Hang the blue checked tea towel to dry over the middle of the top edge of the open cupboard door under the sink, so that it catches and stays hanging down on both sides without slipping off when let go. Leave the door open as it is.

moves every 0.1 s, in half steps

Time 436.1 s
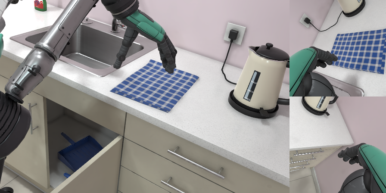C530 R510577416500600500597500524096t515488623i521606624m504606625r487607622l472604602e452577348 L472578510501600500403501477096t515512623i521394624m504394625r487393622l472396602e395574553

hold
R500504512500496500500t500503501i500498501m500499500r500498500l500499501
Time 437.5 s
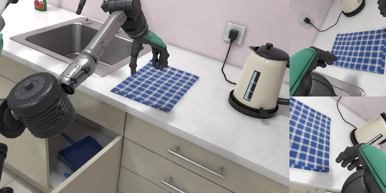C530 R515603465503600502573497568070t515504624i521590626m504588625r488588622l473590609e466584372 L472578510501600500403501477096t515512623i521394624m504394625r487393622l472396602e395574553

R508564576502478499500t500504500i500496500
R507566567502480499500t500510500i500496500m500498500l500499500
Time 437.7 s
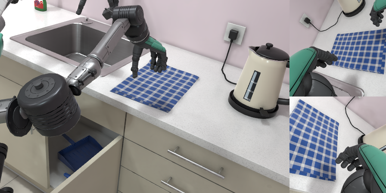C530 R516609473502600503568497573066t515506625i521588626m504587625r488587622l473590609e468587377 L472578510501600500403501477096t515512623i521394624m504394625r487393622l472396602e395574553

R505564559504482498500t501519499i500491500m500495499
R503562555504484498500t500503500i500498500m500499500
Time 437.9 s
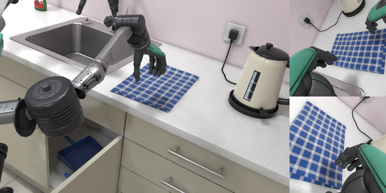C530 R516616479503600504564496577051t516517624i521583626m504584625r488587622l473589609e469590381 L472578510501600500403501477096t515512623i521394624m504394625r487393622l472396602e395574553

R503558551502486499500t500493500i500502500m500501500
R503552546502488499500
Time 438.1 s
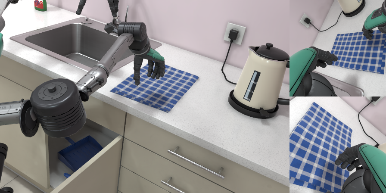C530 R517622484503600504560495580059t515511625i521585626m504585625r488587622l473589609e470593385 L472578510501600500403501477096t515512623i521394624m504394625r487393622l472396602e395574553

R502544537501490497500m500502500
R502530524501492497500
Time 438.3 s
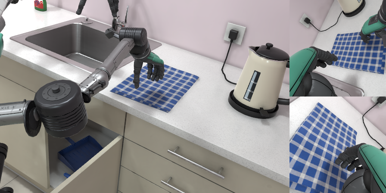C530 R517626488503600504557495582064t515507625i521586626m504586625r488587622l473589609e471595388 L472578510501600500403501477096t515512623i521394624m504394625r487393622l472396602e395574553

R500512512500496500500
hold
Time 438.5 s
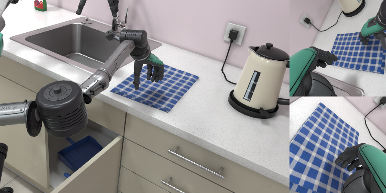C530 R517627489503600504556495583064t515507625i521586626m504587625r488587622l473589609e471596389 L472578510501600500403501477096t515512623i521394624m504394625r487393622l472396602e395574553

hold
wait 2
R500502500
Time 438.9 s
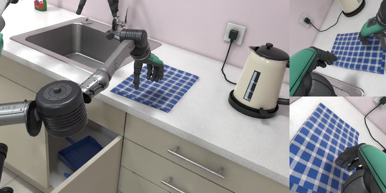C530 R517627488503600504556495583064t515507625i521586626m504587625r488587622l473589609e471596389 L472578510501600500403501477096t515512623i521394624m504394625r487393622l472396602e395574553

R501518502
R502536504
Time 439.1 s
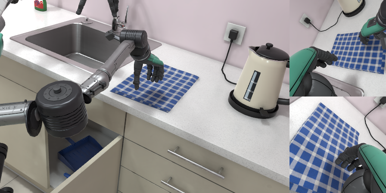C530 R517628489503600504556495583064t515507625i521586626m504587625r488587622l473589609e471597389 L472578510501600500403501477096t515512623i521394624m504394625r487393622l472396602e395574553

R500548504
R500548504
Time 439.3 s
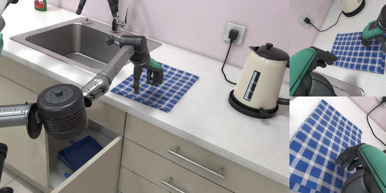C530 R517633489503600504556495583064t515507625i521586626m504587625r488587622l473589609e471599389 L472578510501600500403501477096t515512623i521394624m504394625r487393622l472396602e395574553

R501542502
R500536500
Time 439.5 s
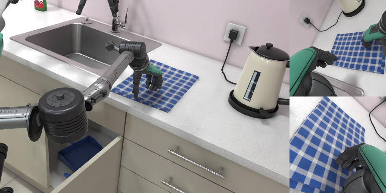C530 R518637489503600504556495583064t515507625i521586626m504587625r488587622l473589609e472601389 L472578510501600500403501477096t515512623i521394624m504394625r487393622l472396602e395574553

R500528500
R498522501
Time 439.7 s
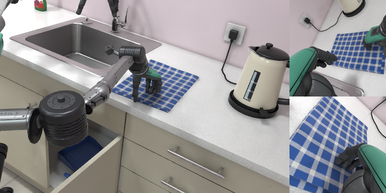C530 R518640490503600504556495583064t515507624i521586626m504587625r488587622l473589609e472602389 L472578510501600500403501477096t515512623i521394624m504394625r487393622l472396602e395574553

R498514501
hold
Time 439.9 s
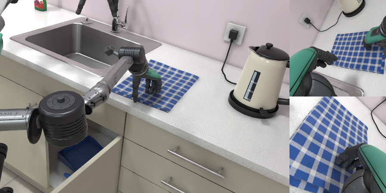C530 R517640490503600504556495583064t515507624i521586626m504587625r488587622l473589609e472602389 L472578509501600500403501477096t515512623i521394624m504394625r487393622l472396602e395574553

R502514499t501500500
hold
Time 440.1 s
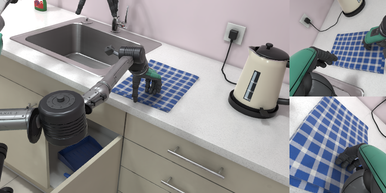C530 R517640490502600504556495583064t514507624i521586626m504587625r488587622l473589609e472602389 L472578509501600500403501477096t515512623i521394624m504394625r487393622l472396602e395574553

hold
R500510500t501502500r500496500l500496500
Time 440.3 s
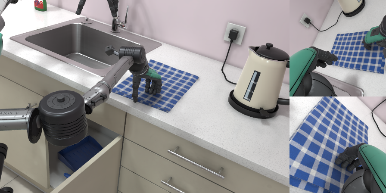C530 R517640490502600504556495583064t515507624i521586626m504587625r488587622l473589609e472602389 L472578509501600500403501477096t515512623i521394624m504394625r487393622l472396602e395574553

R500508500t501515500i500493500m500496500r500494500l500494500
Rt502531496i500485499m500492499
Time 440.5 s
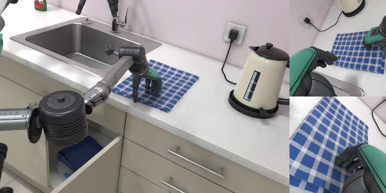C530 R517640489502600504556496583059t515510624i521583626m504585625r488583622l473584609e472602389 L472578509501600500403501477096t515512623i521394624m504394625r487393622l472396602e395574553

Rt504547488i499476497m500487498
Rt504543485i499476495m500485498r500494500l500495500
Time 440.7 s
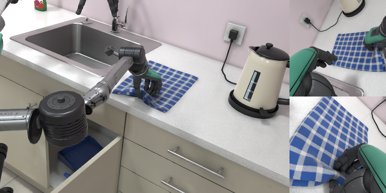C530 R518641490503600504556495583017t517541618i520571624m504576624r488581622l473583609e472602389 L472578510501600500403501477096t515512623i521394624m504394625r487393622l472396602e395574553

Rt503528487i500477494m500484497r500489500l500490500
R499504498t502515494i500481494m500486498r500486500l500487500
